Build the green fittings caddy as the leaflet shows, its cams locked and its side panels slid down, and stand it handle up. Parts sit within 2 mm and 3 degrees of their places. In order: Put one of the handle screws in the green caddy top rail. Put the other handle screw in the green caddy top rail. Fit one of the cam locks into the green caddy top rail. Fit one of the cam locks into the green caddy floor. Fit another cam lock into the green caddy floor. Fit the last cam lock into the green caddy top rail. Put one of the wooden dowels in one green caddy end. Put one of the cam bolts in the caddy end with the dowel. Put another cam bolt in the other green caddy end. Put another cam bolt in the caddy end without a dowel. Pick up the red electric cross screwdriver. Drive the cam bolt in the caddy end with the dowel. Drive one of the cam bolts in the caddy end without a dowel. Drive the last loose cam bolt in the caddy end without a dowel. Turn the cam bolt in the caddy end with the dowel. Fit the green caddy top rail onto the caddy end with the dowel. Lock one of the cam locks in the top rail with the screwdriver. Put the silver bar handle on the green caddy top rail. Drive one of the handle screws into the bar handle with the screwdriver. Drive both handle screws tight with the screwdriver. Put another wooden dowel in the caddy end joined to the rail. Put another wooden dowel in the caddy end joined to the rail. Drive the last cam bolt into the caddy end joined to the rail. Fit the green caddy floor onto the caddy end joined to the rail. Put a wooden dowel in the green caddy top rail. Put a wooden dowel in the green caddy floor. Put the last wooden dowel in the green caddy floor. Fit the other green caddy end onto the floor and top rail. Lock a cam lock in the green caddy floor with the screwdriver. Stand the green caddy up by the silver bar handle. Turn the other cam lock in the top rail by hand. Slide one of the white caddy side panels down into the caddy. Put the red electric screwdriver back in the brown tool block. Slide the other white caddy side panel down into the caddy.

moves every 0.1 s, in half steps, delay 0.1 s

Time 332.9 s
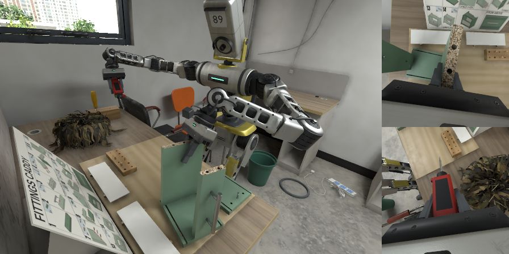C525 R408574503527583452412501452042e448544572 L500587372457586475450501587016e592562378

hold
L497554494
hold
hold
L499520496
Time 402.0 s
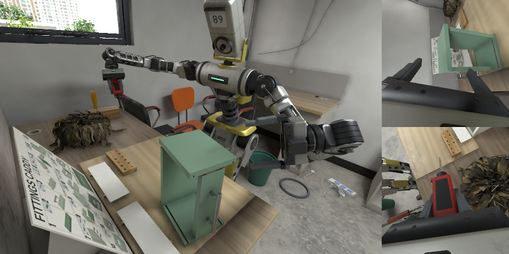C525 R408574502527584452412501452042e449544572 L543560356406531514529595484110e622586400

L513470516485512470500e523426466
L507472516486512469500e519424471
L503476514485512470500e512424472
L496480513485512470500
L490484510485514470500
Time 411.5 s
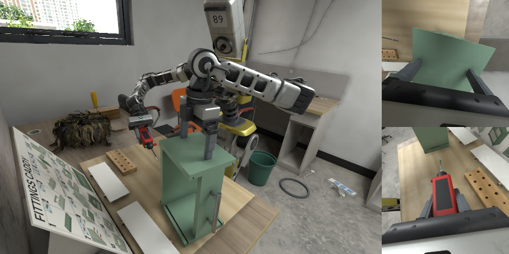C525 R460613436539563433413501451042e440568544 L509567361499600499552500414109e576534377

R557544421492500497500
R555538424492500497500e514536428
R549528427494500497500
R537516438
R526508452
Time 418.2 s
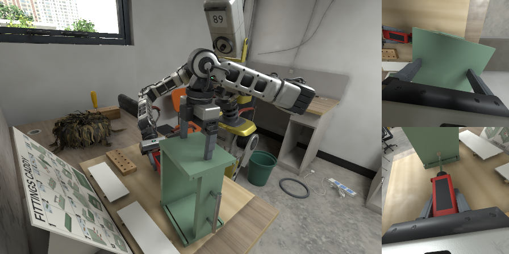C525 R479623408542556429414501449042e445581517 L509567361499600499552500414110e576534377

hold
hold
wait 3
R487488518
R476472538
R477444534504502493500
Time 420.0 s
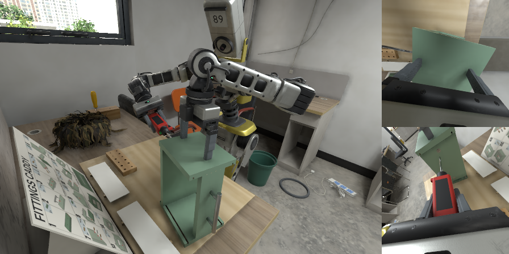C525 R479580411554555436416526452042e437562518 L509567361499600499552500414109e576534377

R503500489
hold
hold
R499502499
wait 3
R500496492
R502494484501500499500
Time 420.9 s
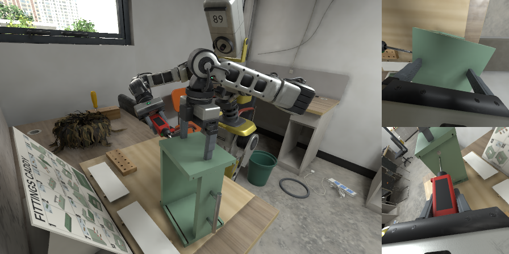C525 R481580409554554436416526452042e438562514 L509567361499600499552500414109e576534377

R503494483
R504498487
R503500492
R501500493499500499500
R501500493
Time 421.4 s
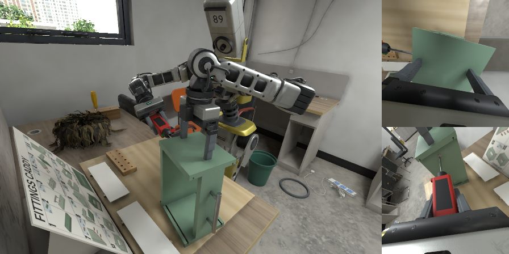C525 R482579406554555436416527452042e438561511 L509567361499600499552500414110e576534377

R503500492
R503500492
R503502489
hold
R504502487
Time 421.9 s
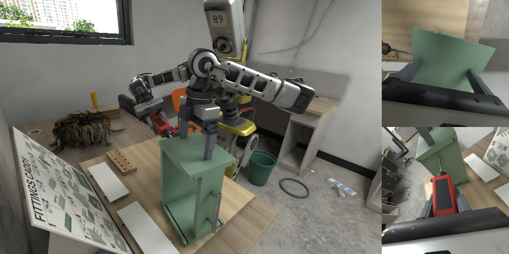C525 R482579406555554436417527452042e439562511 L509567361499600499552500414109e576534377

hold
hold
hold
hold
R504502490
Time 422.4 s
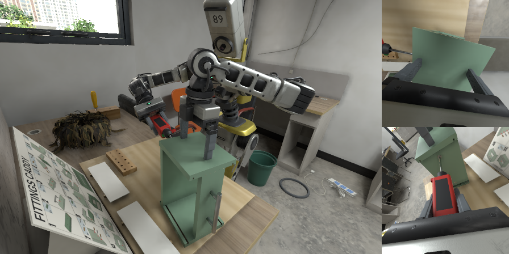C525 R482579405555554436417527451042e439562510 L509567361499600499552500414109e576534377

hold
hold
hold
hold
R503502492
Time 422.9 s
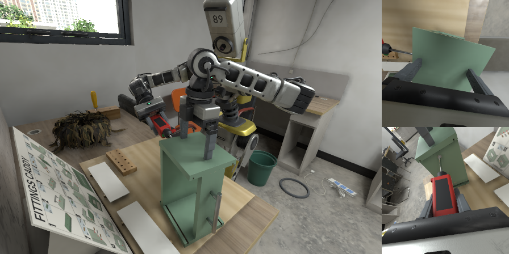C525 R482579405554554436417526451042e439562510 L509567361499600499552500415109e576534377

hold
R504502490
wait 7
R500504500
R497504508
R491508517
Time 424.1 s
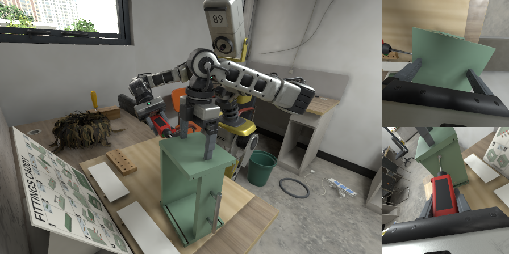C525 R482579406554554435417526452042e439562511 L509567361499600499552500414110e576534377

R490510521503500500500
R493506513
R497502503
hold
hold
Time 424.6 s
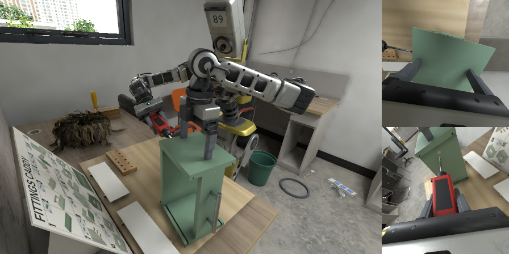C525 R481581410554554436416527452042e438562515 L509567361499600499552500414110e576534377

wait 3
R484492521 L503518494489500489500e494490503
R470482546501498501500 L504500493486500486500e489474506
R457474567504498507500 L501476496e486464508
R452472580507498513500 L500456497e489454511
R451472587507498516500 L499450501e489456511
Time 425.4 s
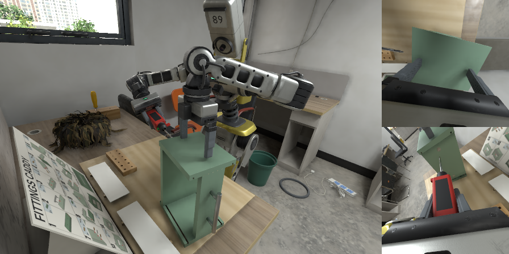C525 R475578418553556437416526452042e436560523 L509565360504600495552494415110e574529378

R448472590508498517500 L499458504e489466508
R448474590511496517500 L499478501e494482506
R448474590510496518500 L500492500
R448474590508498517500
R447474589508498517500
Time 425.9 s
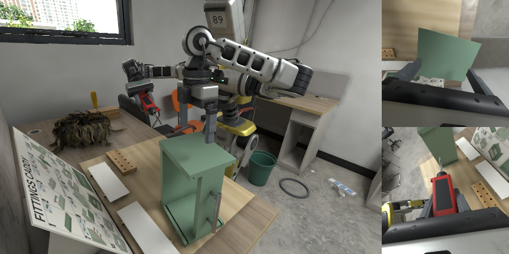C525 R461570442545569443414516452042e436551543 L508557360505600493552492415110e573522381

R447474589511496517500
R447474589511496517500
R448472587508498517500
R451474584508498517500
R460478570507498513500
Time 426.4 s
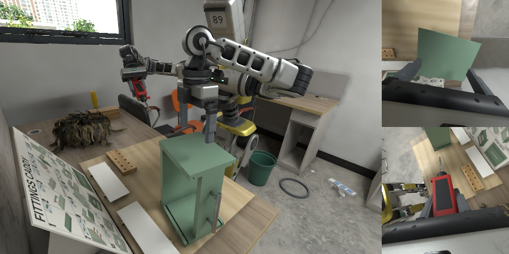C525 R447563466534580450413506451042e441545560 L508557360505600493552492415110e573522380

R470484549506498509500
R483492525
R494498508
hold
hold
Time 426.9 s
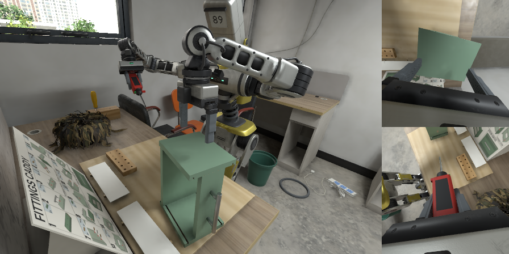C525 R440560477529584453413502450042e444543565 L508557360505600493552492415110e573522380

hold
R500498500
hold
R501496501
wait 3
B500500496
B500500485
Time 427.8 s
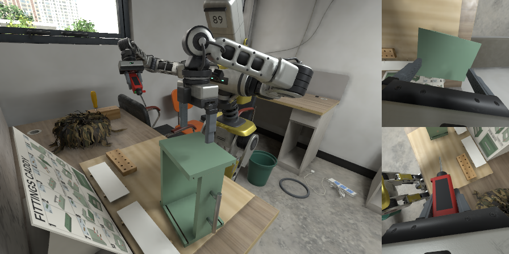C525 R441560477529584453413502450042e444543566 L508557360505600493551492415110e573522380

B500500469
L497500503 B500500453
R499500504 B500500442
L499500501 B500500435
L500500500 B500500432
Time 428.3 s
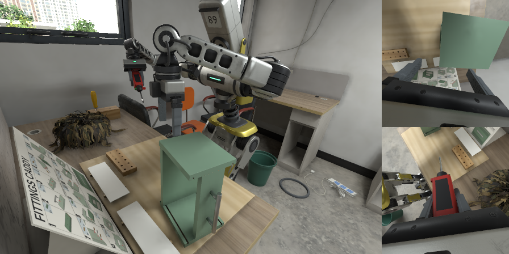C525 R439560496521584450407502464042e454543580 L487557370504600493538492408110e557522380

R500498500501502501500 B500500433
L500500500 B500500438
R501498499500500500500 B500500448
B500500462
B500500478
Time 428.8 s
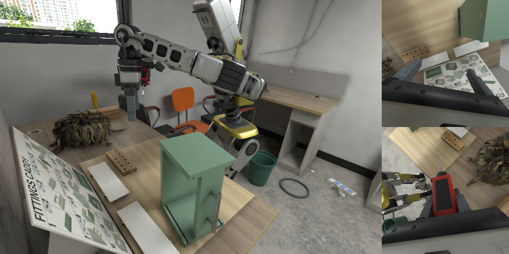C525 R441560523508584446401502487042e477543602 L460557389502600492516491402110e529522383

L503500497500500500500
R500498497500498500500
L503500497
hold
L500500500
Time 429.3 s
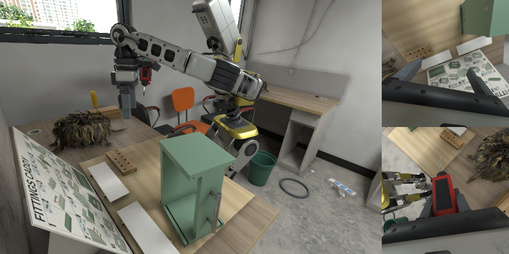C525 R442560525508584446401502488042e480543605 L458557391502600492513491401110e525522384

hold
hold
L511496494509494497460
L524492488517488497460
L533488479524484496460
L538486476528480495470
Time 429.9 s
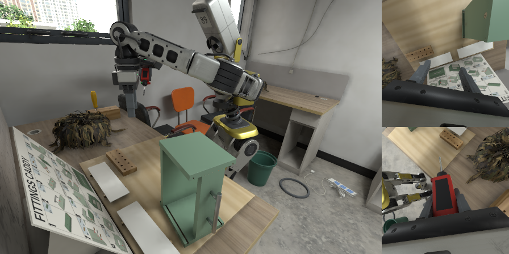C525 R442560525508584446401502488042e480543605 L461556389504600500519499402069e526523383

L540484478531478495500
L541484476531480495500
L540484475530480493500
L538484476530478493500e531496486
L538486476528478495500e537488486
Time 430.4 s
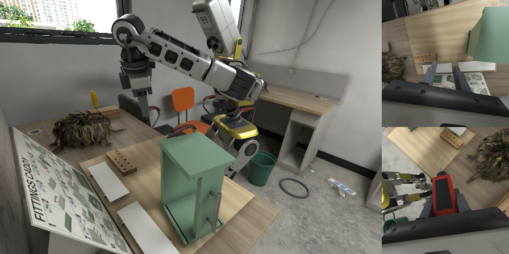C525 R442560525508584446401502488042e480543605 L472551383506595529538525411040e534526378

L540486475527476493500e535488488
L540490472527474493500e534494486
L540492472524474493500e538494488
L541496471523472492500e538496488
L541496471521470490500e538500488
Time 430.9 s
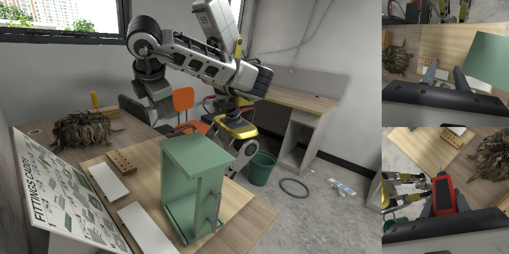C525 R442560525508584446401502488042e480543605 L482548376502585553559542431040e544523374

L540500469518470490500e538504488
L540504469517470489500e541508491
L540504469517470489500e538510491
L539506468516468490500
L540508466514468489500
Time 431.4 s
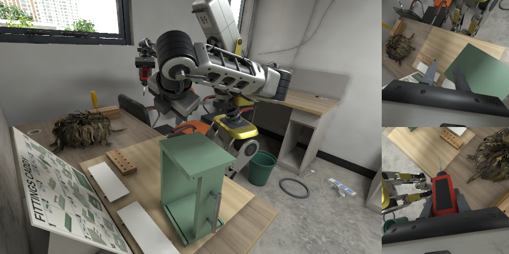C525 R442560525508584446401502488042e480543605 L493549368492575566579545459040e555525371

L541508465511468486500
L541508465509468486500
L543510464507468487500
L544510462506466486500
L544510459503466486500
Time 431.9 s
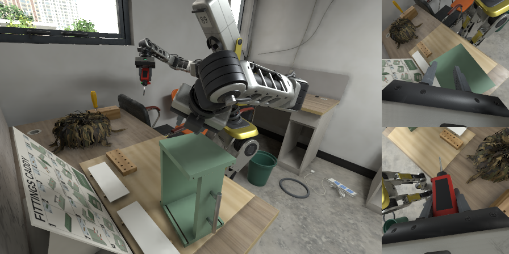C525 R442560525508584446401502488042e480543605 L504551358479570568592537490040e565529369

L544512459502468484500
L544514459500468483500
L543516458499468482500
L543518455496468482500e525500503
L544522454493468482500
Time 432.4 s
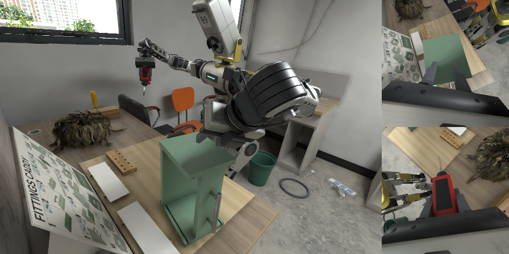C525 R442560525508584446401502488042e480543605 L516555347470574561595522520040e574532369

L543528452493470482500
L539546451492472480500
L532566449490474479500
L522584456492478480500
L510598468495484483500
